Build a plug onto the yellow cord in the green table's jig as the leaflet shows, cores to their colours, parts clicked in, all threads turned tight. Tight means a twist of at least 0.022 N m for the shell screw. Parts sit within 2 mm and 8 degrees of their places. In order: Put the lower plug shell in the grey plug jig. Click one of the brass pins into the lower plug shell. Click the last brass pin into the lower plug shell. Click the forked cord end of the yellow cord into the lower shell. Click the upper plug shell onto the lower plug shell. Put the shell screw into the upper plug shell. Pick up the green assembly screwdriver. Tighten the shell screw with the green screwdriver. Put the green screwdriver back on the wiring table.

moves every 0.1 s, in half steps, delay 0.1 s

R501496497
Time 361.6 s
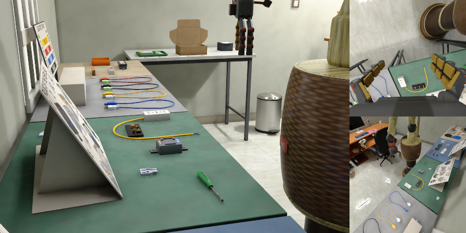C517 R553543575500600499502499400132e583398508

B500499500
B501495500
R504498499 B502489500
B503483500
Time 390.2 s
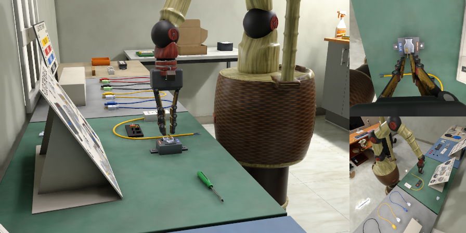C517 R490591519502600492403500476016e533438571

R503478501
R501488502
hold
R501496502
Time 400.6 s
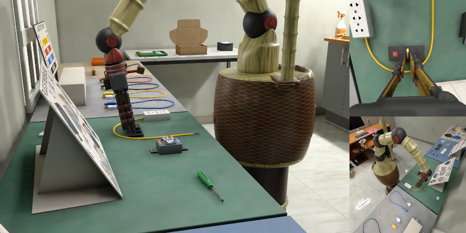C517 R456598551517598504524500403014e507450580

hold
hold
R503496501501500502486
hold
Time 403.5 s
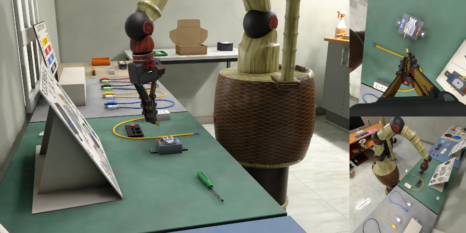C517 R481586525509599511416514447000e527440568

R540506463505556509500
R527508474504540505500
R518508485503526503500
R511504494501514502500
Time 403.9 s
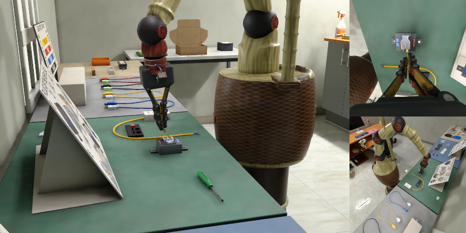C517 R486588519508599513404511474000e529441564

hold
hold
hold
R501502502
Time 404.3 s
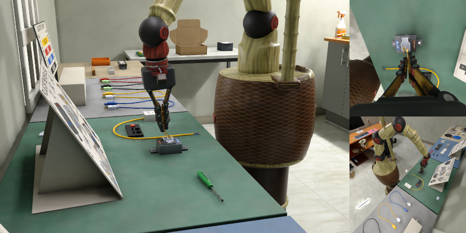C517 R487588518508599513403510478000e530442563

R500506500500498500500
R501508502
R501506502500498500500
R501504502
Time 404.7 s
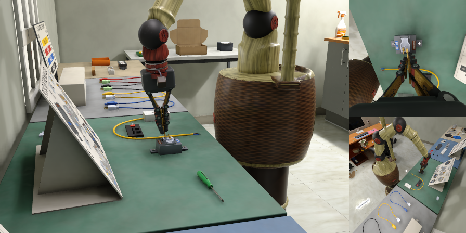C517 R487590518508599513403511477000e529443562

R502502499
hold
hold
hold
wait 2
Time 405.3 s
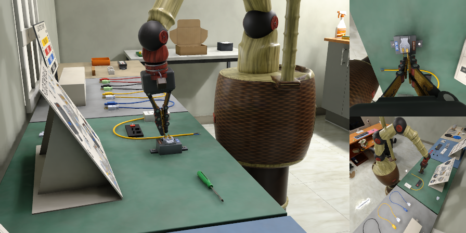C517 R487591518508599513403511477000e529444562

hold
R503498501
R502498499
hold
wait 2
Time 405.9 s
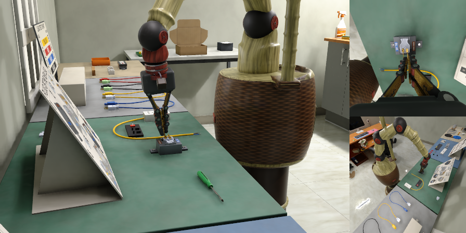C517 R487591518508599513403511477000e529444561

R503498503500500500510
hold
R503494503
R503488501
R501482502501500502505
R501478502
R503482503500500500493
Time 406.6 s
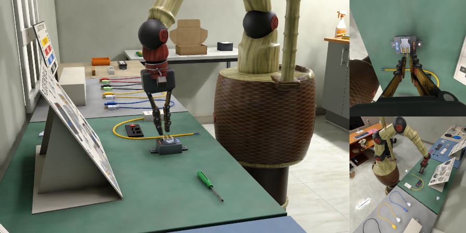C517 R487590518508599513403511477015e529443562

hold
R501496502
hold
hold
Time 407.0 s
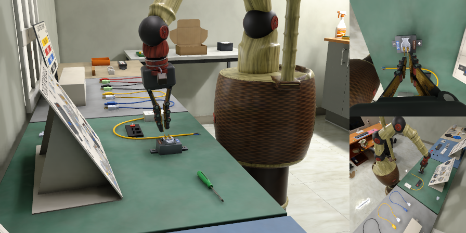C517 R487588518508599513403511477005e530442563

hold
hold
R503498497499500503500
R504500492497500503500
R503502484492500507500
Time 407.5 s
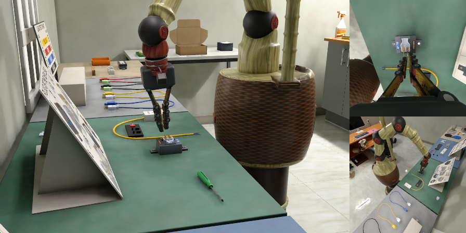C517 R487588517507599513403510477005e530442563

R503504478491502510500
R503506478491502510500
R504508482493500509500
R503510490494500506500
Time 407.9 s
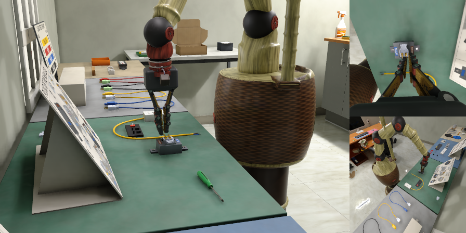C517 R487589513502600507403504477005e532442562

R503510497
R500512500
R500512500
R501510502
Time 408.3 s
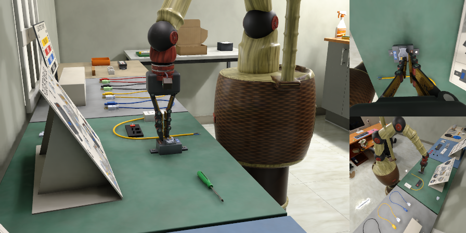C517 R487592511499600505403500477005e532443561

R501512502
R501512502
hold
hold
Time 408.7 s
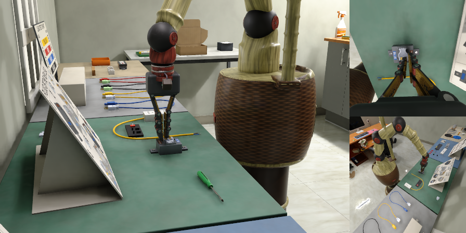C517 R487593511500600505403501477005e531444561

R503506501498500501505
R503498501
R503488503499498503500
R505474507500492500500
R510464518499480498500
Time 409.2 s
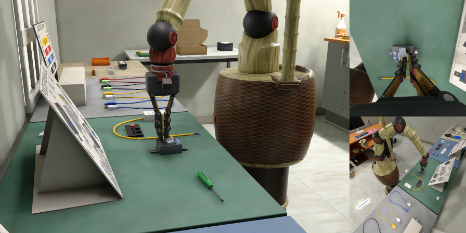C517 R487592511499600505403500477005e532443561

R515462531497466499500
R524472544499448496500
R530482553498434494500
R532492559499426492500
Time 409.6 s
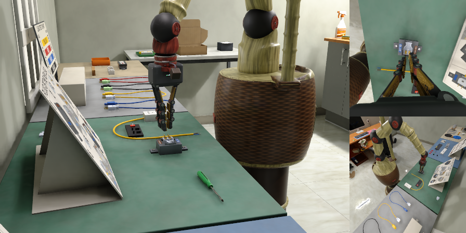C517 R490586516500600504411501455010e535437567

R533498563499424492500
R533504563497422492500
R532512561495422493500
R531524557496422495500
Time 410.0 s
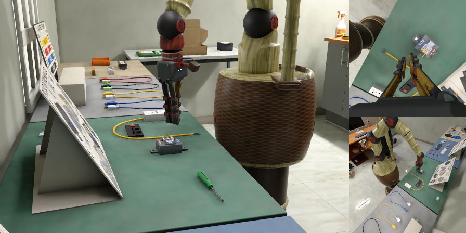C517 R496586529504600502447504415010e538433574

R529532551496422495500
R524536544496430495500
R519532536496440495500
R514524527499456496500
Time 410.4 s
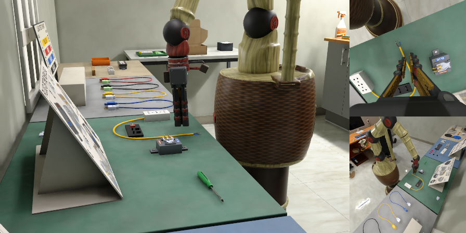C517 R502592539507600501499502400010e537434577

R510514518499472498500
R505506509499486498500
hold
hold
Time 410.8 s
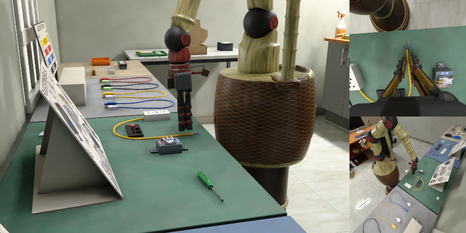C517 R504597543509600502522500402010e535436577

hold
R505498502
R508502504499498503500
R515506505
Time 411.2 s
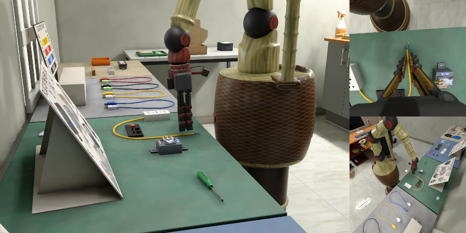C517 R504597543509600502522500402010e535436577

R517510507500496500500
R517512507500496500500
R512512504
R508512504
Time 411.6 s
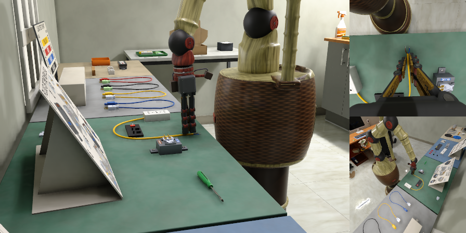C517 R507600544508600502525500403010e536437576

R503510503
R501506502
R501502502
hold
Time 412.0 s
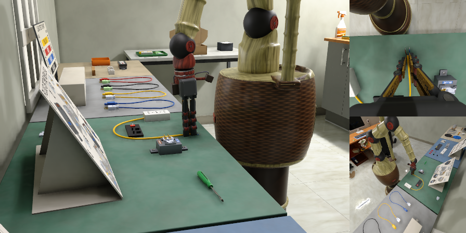C517 R507602544508600502525500403009e535438575

R503502501500500500491
hold
hold
hold
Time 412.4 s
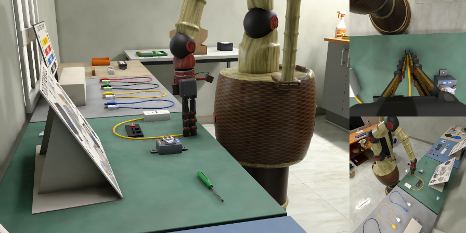C517 R508602544508600502525500403007e535438575

R501500504
hold
hold
hold
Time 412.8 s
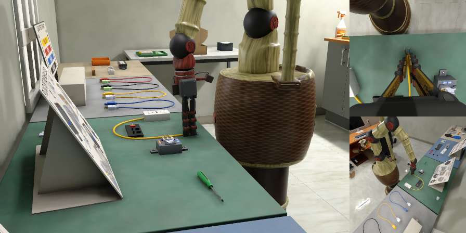C517 R507602544508600502525500403005e535438575

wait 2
R501494504
R501488504
R500476500500496500500
R499466496500492500500
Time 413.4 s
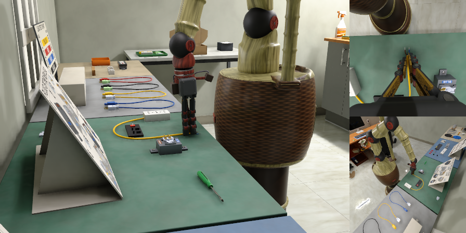C517 R507601544508600502525500403005e535438575

R492454488498482501500
R484448480497472499500
R476446468497460499500
R468452458497450499500
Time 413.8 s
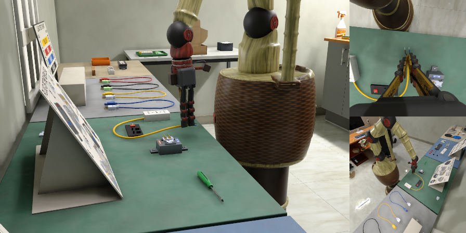C517 R505592541508600502540499408005e538433578

R460460446495442498500
R453468438495436498500
R449478433495434498500
R447486430493434498500
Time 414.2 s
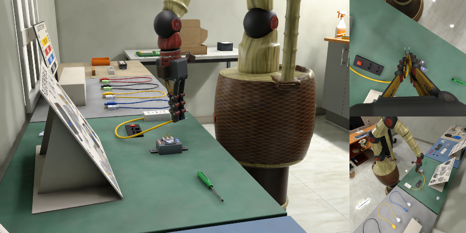C517 R496584529509600503574495433005e537433575

R456494431493434498500
R470496432491434499500
R489500438491434499500
R503502444493436498500
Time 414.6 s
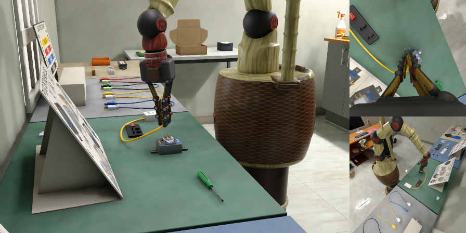C517 R487584514510599503596491475005e531439567

R517508458494442500500
R525512468494452500500
R526510478496464499500
R522510486497476499500
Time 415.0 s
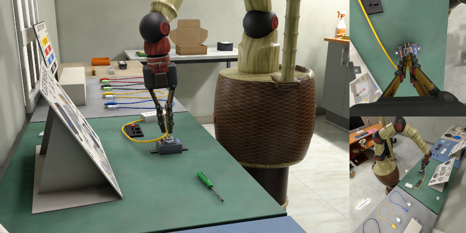C517 R490586505510599503599490514005e531442561

R513510495497486499500
R506508500497494499500
hold
hold
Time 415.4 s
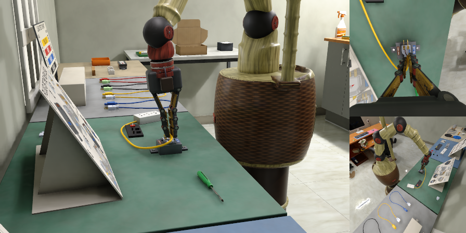C517 R493589504511599503597489523005e532444559

hold
hold
R503500501500498500500
R503504501500496500500
R502506499501496502500
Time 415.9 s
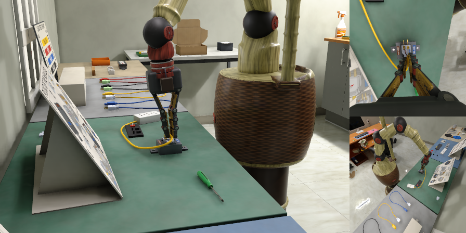C517 R493589504511599503597489523005e532444559

R500506500501496502500
R500506500
R503506501
R503506501
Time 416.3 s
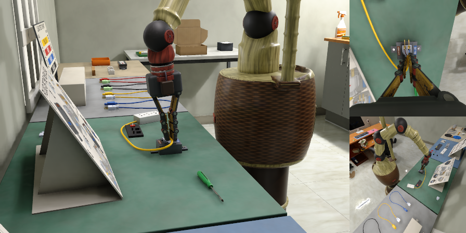C517 R492591503510599504596489525005e531446558

R503504503
R501502502
R501502502
hold
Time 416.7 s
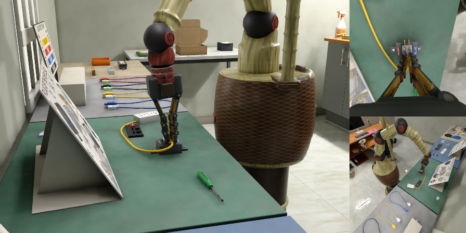C517 R492593503510599504596489525005e531447557

hold
R503500501498500501510
R503500501498500501503
hold
R501502504494500506500
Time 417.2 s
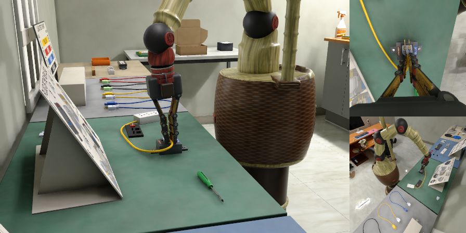C517 R492593503510599504596490525007e531447557

R502502506488500513500
R506506506486500514500
R506512504491500510500
R501516502496500506500
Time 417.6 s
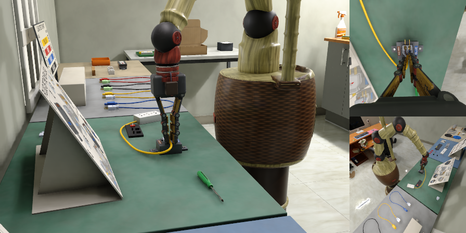C517 R493593504502600497597498526008e533444560

R499522503
hold
R499518503
R499512503
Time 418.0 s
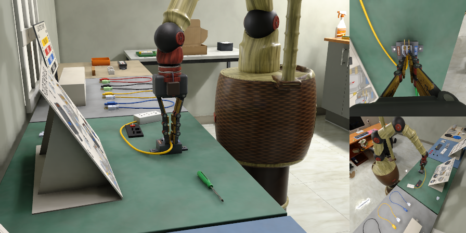C517 R493593504501600497597500525008e534444560

R499502503
R501498502501500502500
R501494502
R503494503501498502500
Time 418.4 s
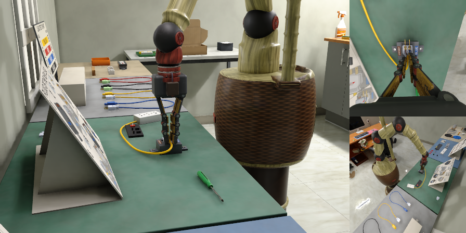C517 R493593503501600499597500525008e534444560

hold
hold
hold
hold
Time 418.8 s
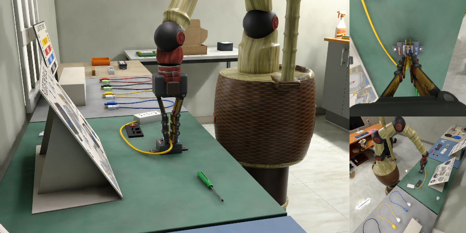C517 R493592504500600499597500526008e535443560

R503496501500500500492
hold
hold
hold
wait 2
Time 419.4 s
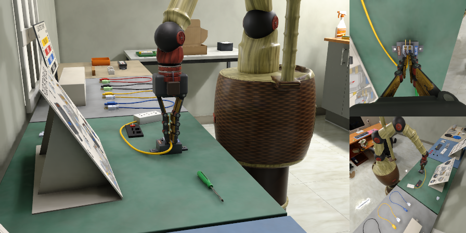C517 R493592503500600499597500526003e535443560

R503498503
R503504503
R503508501
R501514502
